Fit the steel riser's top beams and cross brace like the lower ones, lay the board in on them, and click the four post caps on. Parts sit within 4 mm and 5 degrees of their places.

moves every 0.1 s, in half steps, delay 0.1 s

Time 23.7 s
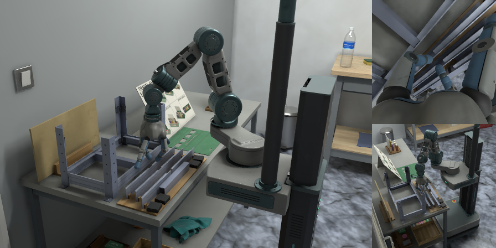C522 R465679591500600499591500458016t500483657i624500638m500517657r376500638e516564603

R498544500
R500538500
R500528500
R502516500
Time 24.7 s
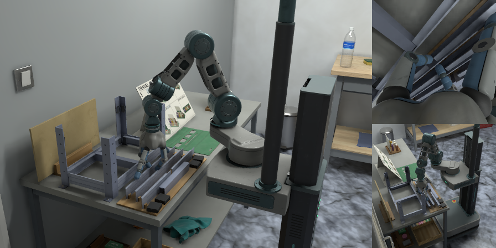C522 R465688591500600500591500458014t500483657i625500638m500517658r376500638e509566601

Rt500505500m500495500
Rt500505500m500495500
Rt500505500m500495500
Rt500505500m500495500
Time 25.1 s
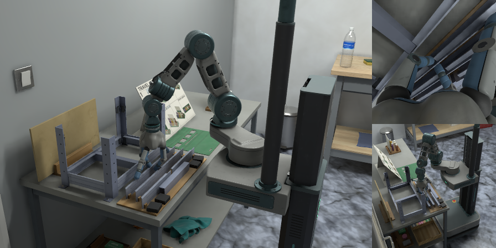C522 R465688591500600500591500458003t500489658i625500638m500511658r376500638e509566601

R500492500t500502499m500497498
R500476500t500510494i497500503m500484490r502500502
R500448500500500502500t500518488i494500505m500472480r505500505
R502416500499500504500t500521485i493500506m500468475r507500506
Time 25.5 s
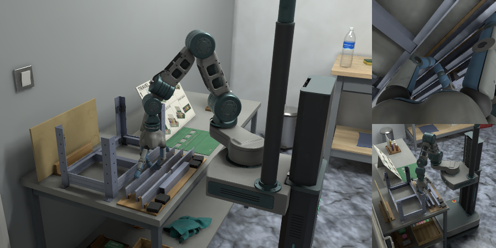C522 R465685591500600500591500458000t500492657i623500639m500508657r377500639e513565602

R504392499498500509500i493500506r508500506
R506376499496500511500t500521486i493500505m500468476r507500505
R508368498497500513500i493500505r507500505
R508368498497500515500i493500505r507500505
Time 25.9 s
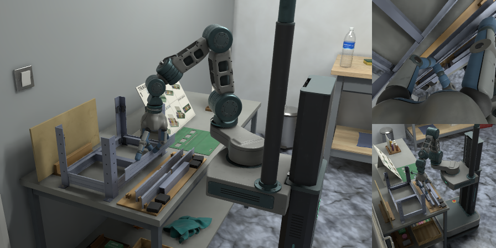C522 R466661591493600498591506458000t500493656i616500645m500508656r384500645e534560608

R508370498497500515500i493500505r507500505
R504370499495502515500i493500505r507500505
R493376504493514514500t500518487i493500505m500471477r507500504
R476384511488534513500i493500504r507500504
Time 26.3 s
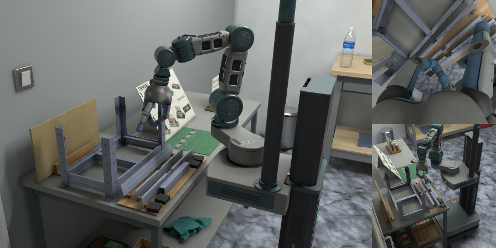C522 R467634590480598495589516456000t500495655i609500650m500505656r392500650e550562611

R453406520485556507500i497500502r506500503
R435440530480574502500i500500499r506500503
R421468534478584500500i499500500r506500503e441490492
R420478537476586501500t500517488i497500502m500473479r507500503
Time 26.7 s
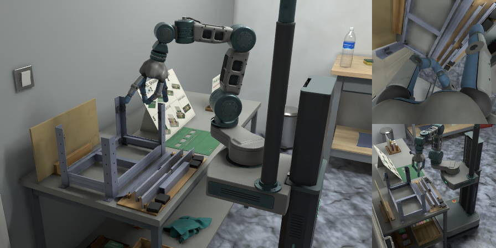C522 R456617595474596494561512421000t500494655i605500653m500506656r399500654e543561609

R422480536476586501500t500511493i492500504m500482487r508500504
R421480534475586499500t500505497i492500504m500491493r508500503
R423484532473586499500t500498500m500500499r508500503
R427488533475586499500t500497500i499500500m500501499r497500499
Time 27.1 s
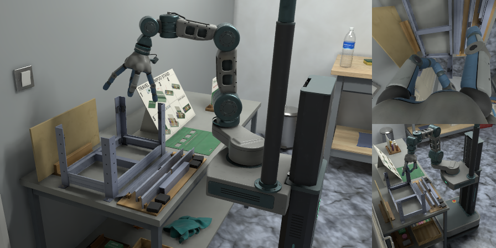C522 R440612603471596495502495400000t500493656i597500656m500507656r408500658e528561609

R431492532477584497500t500498500i506500497r489500495
R434500528476584495500i510500495r485500493
R438508527478586492500t500498502i526500482m500502502r471500481
R444514526482586489500
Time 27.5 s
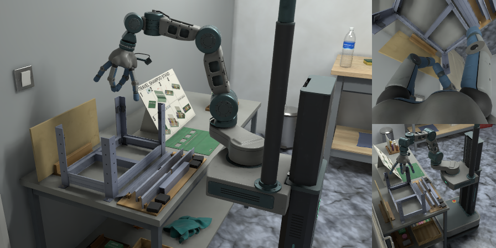C522 R424612610472596497437479425000t500490656i608500651m500509656r393500651e512564609

R445518521483586487500t500500501m500501502
R447520521485586487500t500503500m500498501
R448520523487586488500m500497500
R448518523488588490500e418536490
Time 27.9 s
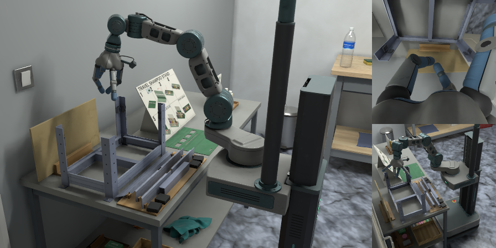C522 R414616614480598500406481472000t500491657i623500639m500509658r377500639e495569607

R448520523490586490500t500508495i498500502m500485491r503500503e414552497
R448528525492582489500t500517489i496500504m500473481r507500506
R457542519495564487500t500518487i493500506m500471478
R472560512495534485500t500511493i493500505m500481487r507500505
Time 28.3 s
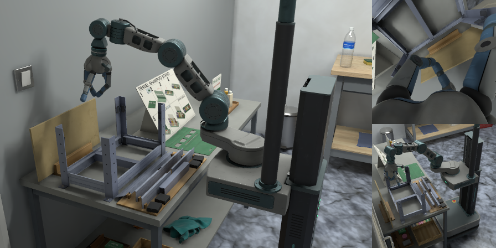C522 R403623619491600503408491537000t500493656i620500642m500506656r381500643e477580606

R487562507495512485500t500505497i493500505m500490493r507500505
R495550503496502489500t500498500i493500505m500500499r507500505
R496532501i493500505r507500505
R498516500500498498500i494500504r507500505
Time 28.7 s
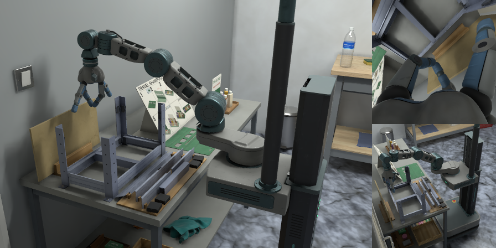C522 R401634620500600500409500542000t500491656i613500647m500507656r388500648e470586605

R500504502i496500503r504500502
Rt500499501i514500489m500501501r484500488
hold
hold
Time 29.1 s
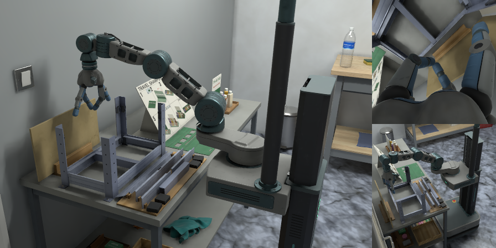C522 R401635620500600500409500542000t500490656i615500645m500508657r385500646e470586606

Rt500501501i506500495m500499501
R505498497500496500500t500491501m500511501
R514496491501488504500m500510500
R529492482502474510500t500493500e563458508
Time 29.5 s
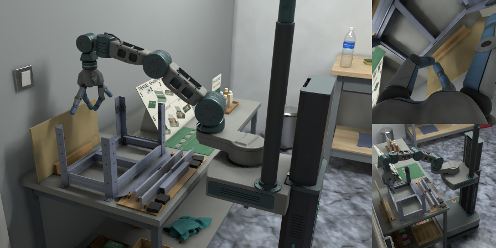C522 R402635619499600500408499538013t500483658i624500638m500515658r376500638e473584606

R549488472506458517500e600444510
R564484463508446521500m500501500e621436504
R572480455513440524500t500501500e631436500
R572482453515438523500m500499500
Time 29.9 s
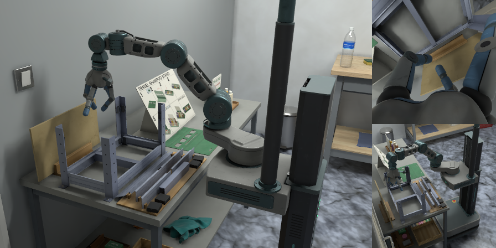C522 R412632613486599503401486508018t500481658i624500638m500518657r376500638e496571606

R572484455516436519500
R575486458518436517500
R576490460519436512500
R576492464518436509500
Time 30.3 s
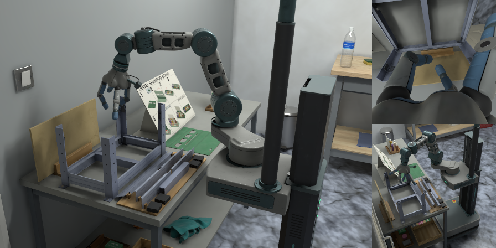C522 R429629603468595506415474455016t500482658i624500638m500517657r376500638e521563607

R575496466518436507500
R576498470517436503500
R576500472518434500500
R574502475518434498500
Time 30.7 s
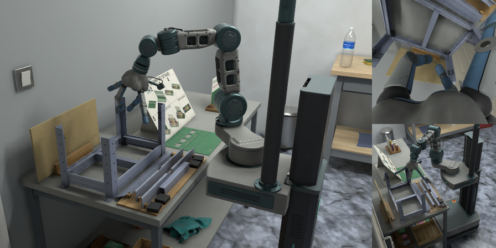C522 R445628596462593502447480418016t500482658i624500638m500517657r376500638e540560610

R574504475516434499500
R575506477516434499500
R573508477516434499500
R565516479518434496500
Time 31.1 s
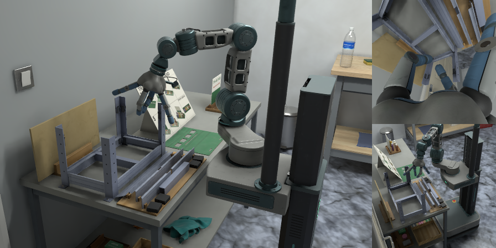C522 R459629592463593496486490401016t500482658i624500638m500517657r376500638e554561614

R558526482518434496500
R550538484519436494500
R542550485518436490500
R530564488520436486500
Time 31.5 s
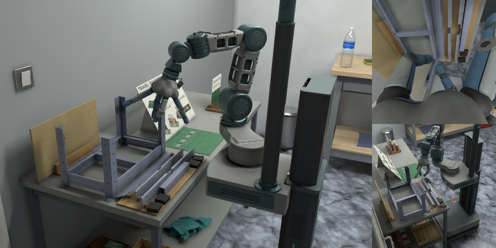C522 R471636588469595492534504406016t500482658i624500638m500517657r376500638e558562616

R517580492521438481500
R507594496520438480500
R499602496518438476500
R498606498514444477500
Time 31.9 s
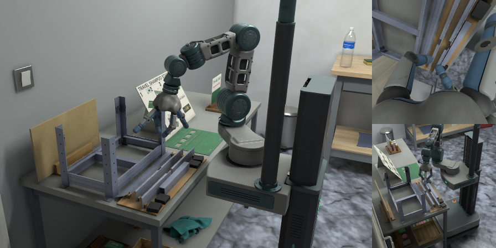C522 R475654586485599495573508432016t500482658i624500638m500517657r376500638e543560611

R496606499510454480500
R498590500507468486500
R500562500505484493500
R500534500502494500500
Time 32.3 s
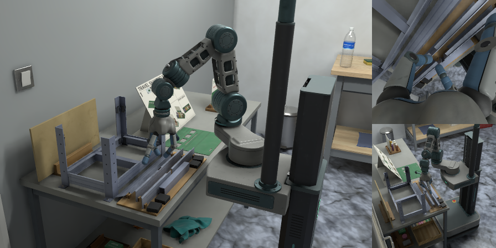C522 R474674586500600500591500458016t500482658i624500638m500517657r376500638e525562604

R500514500
hold
hold
hold
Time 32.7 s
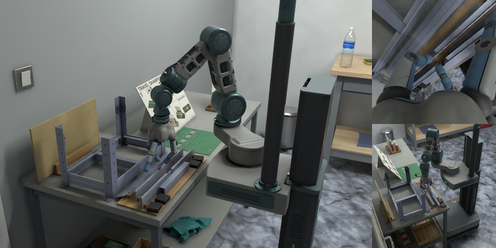C522 R475677586500600500591500459016t500482658i624500638m500517657r376500638e524563604

R500512502e494506499
R500526502e485510497
R500538500e474512493
R498544500e467512490
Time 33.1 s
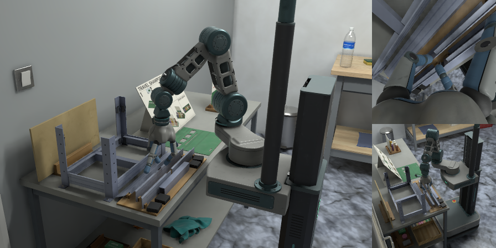C522 R475681586500600500591500459016t500482658i624500638m500517657r376500638e521564603

R500538500e472512491
R500528500e480508494
R500516500e489506496
Re494502499
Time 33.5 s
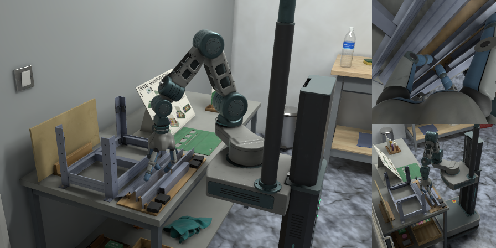C522 R475688586500600500591500459016t500482658i624500638m500517657r376500638e516566601

R500502500
Ri499500501
hold
hold
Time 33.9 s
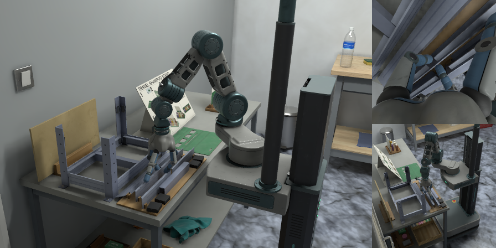C522 R474688586500600500591500459016t500482658i625500637m500517657r375500637e516566601

Ri498500502
hold
hold
Ri498500502
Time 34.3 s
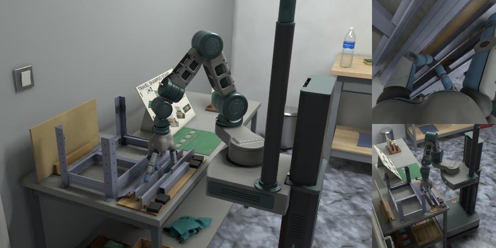C522 R474688586500600500591500459016t500482658i625500637m500517657r375500637e516566601

hold
hold
Ri499500501r501500500
Ri498500502r501500500
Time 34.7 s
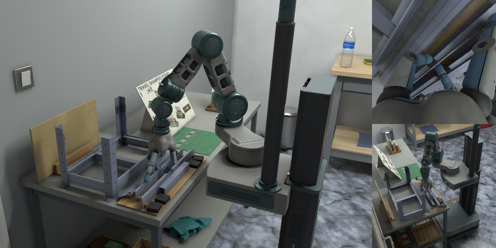C522 R474688586500600500591500459016t500482658i625500638m500517657r375500637e516566601

Rr501500500
Rr501500500
Rr501500500
hold
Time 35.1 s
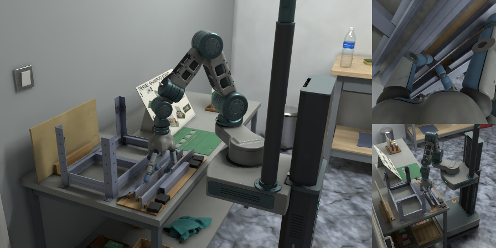C522 R474688586500600500591500459016t500482658i624500638m500517657r375500637e516566601

Rt500504500i499500501m500497500
Rt500505500m500495500r501500501
Rt500506500i499500500
Rt500506500m500495500
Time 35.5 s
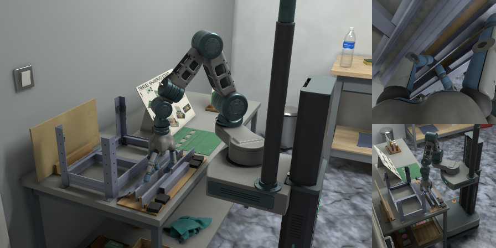C522 R474688586500600500591500459009t500486658i625500638m500514657r375500637e516566601

Rt500506500i499500501m500495500
Rt500506500m500495500
Rt500501499i499500501m500495500
R500498500t500504497m500495497
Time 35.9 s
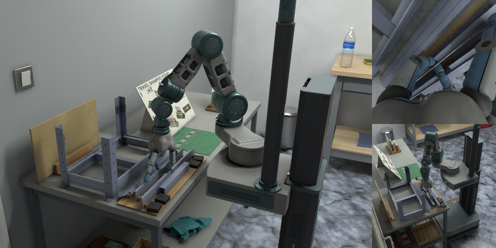C522 R474688586500600500591500459000t500492659i625500637m500510658r375500637e516566601

R500494500t500513492i495500504m500482489r503500503
R500490500t500522486i493500506m500472478r505500505
R500488500t500524484m500468474r507500506
R500490500i493500505m500468474
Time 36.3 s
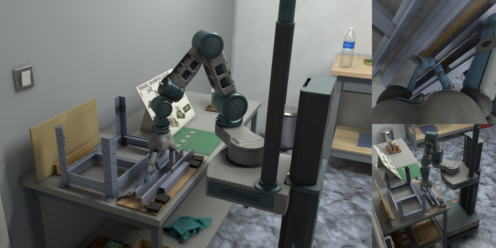C522 R474687586500600500591500459000t500493657i623500639m500508657r376500638e517566602

R500494500m500468475
Rr507500506
Rt500522485i493500506
Ri492500507
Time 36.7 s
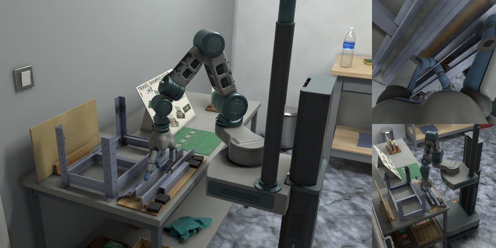C522 R474686586500600500591500459000t500493657i622500639m500508657r376500638e518565602

hold
Ri493500505
hold
R500496500
R500484500i492500506
R500468500
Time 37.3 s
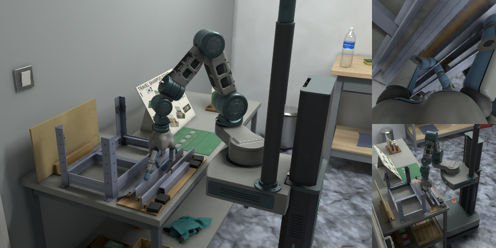C522 R474685586500600500591500459000t500493657i622500639m500508657r377500639e519565602

R502436500498500502500
R504404499497500507500i491500507m500468474
R506382499496500511500
R508374498495500513500
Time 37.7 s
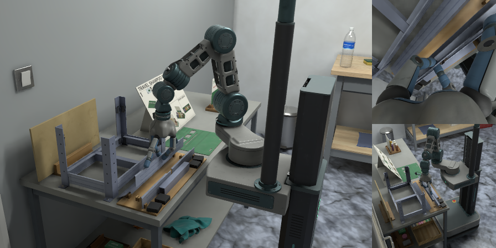C522 R475667586495600499591504459000t500493657i622500639m500508657r377500638e534561607

R508372498495500513500
R508372498495500513500
R504372499495504513500
R498372500495508513500
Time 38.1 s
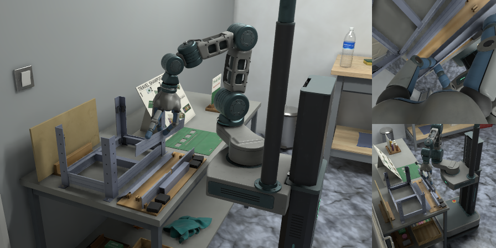C522 R476637586483598494589513457000t500493657i621500639m500508657r376500638e553561615

R480382510492524512500
R454396524487546509500
R428428535483566506500
R413458542482580502500
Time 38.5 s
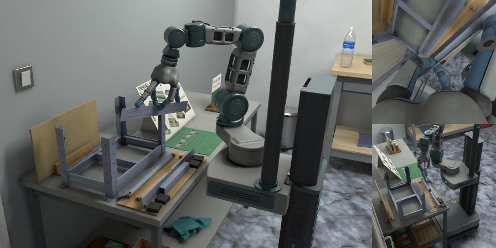C522 R465618591475597493566512426000t500493657i621500639m500508657r376500638e553561613

R408476547480584500500
R406480548480584500500
R408480547478584502500
R407482545478584502500
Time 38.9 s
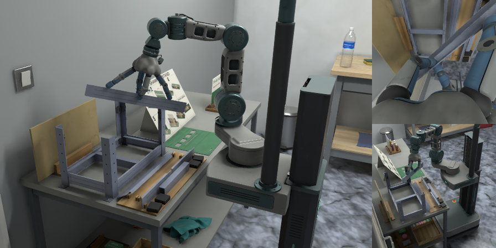C522 R448614600472596495518500402000t500493657i621500639m500508657r376500638e537560610

R413484544478584500500e419512504
R416488540477584499500
R423496534477584497500
R428502527478584494500
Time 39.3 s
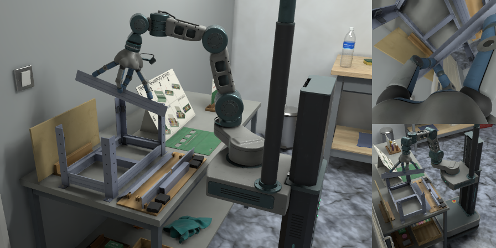C522 R430612609471596497458484411000t500493657i621500639m500508657r376500638e519564611

R437508523482586491500
R443512520483586489500
R446516515483584489500t500522486m500467474
R444518517485584489500
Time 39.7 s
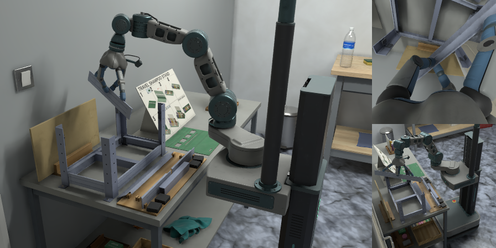C522 R418615613478598500413481455000t500493657i621500639m500508657r376500638e502568609

R446516517488586490500e417520482
R446516515490586490500e414522470
R446520515492582489500e411534473
R448528515493578487500
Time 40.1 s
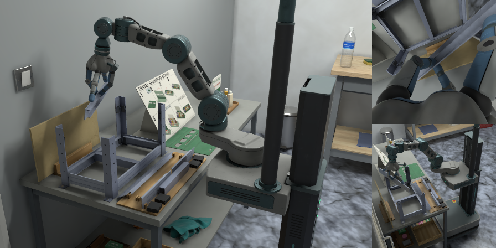C522 R407620617488599503402487516000t500493657i621500640m500508657r376500638e484574604

R462544516493554485500
R478562511495524485500
R491558504495506487500
R497544505496500491500
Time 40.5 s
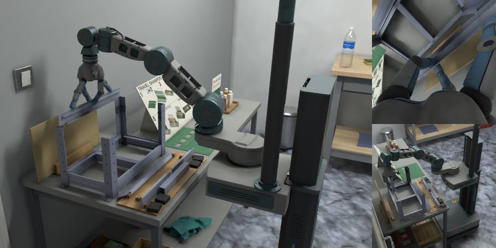C522 R401631619499600500409499541000t500493657i621500640m500508657r376500638e470584603

R498526500499498494500
R500510500
Rt500521486i492500506m500466473
R500498502
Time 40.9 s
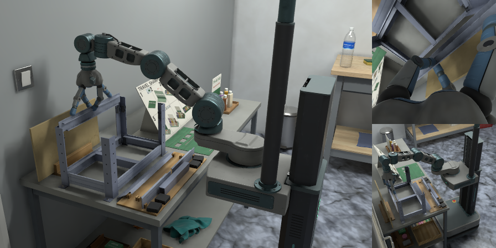C522 R401635619502600499409502541000t500493657i621500640m500508657r376500638e469586603

hold
hold
R496506501498500498500
R493516504
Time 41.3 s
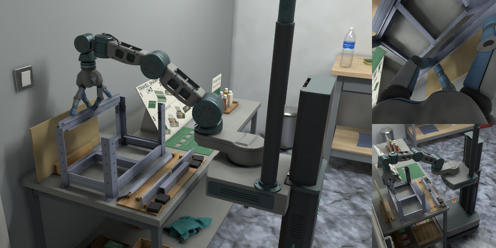C522 R401635619502600499409502541000t500493657i621500640m500508657r376500638e468587603

R493526504
R496528503
R500530502
R498532500
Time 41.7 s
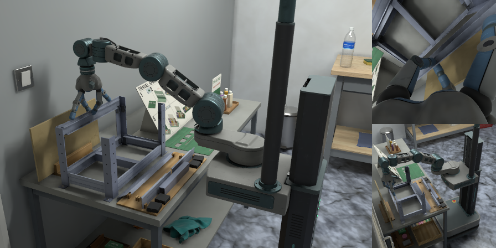C522 R400643620503600498409503541000t500493657i621500640m500508657r376500638e467589603

R500528500
R500520500
R500512500
R500506500
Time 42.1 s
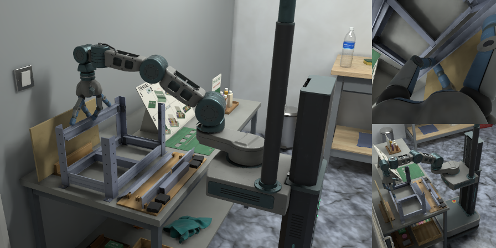C522 R400646620502600498409503541000t500493657i621500640m500508657r376500638e467591604

hold
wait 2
R500498500
hold
hold
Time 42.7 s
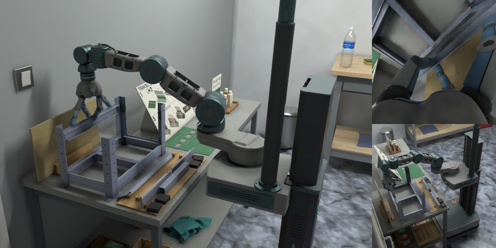C522 R400646620502600498409503541000t500493657i621500640m500508657r376500638e467591604

hold
R500500500t500513492i496500503m500478485r504500503
Rt500502499i499500501m500496498r501500501
Rt500498500i499500500m500502500r500500501
Rt500496500i499500500m500504500
Rt500492499i501500500m500507499
Rt500491499i499500501m500508499r500500499
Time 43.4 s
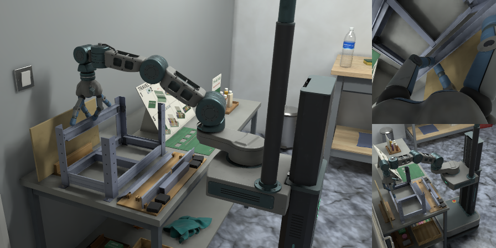C522 R400646620502600498409503541008t500486657i621500640m500514657r376500638e467591604

Rt500494500i504500498m500505500
Ri499500501
R500496500i500500501
R500482500i502500499
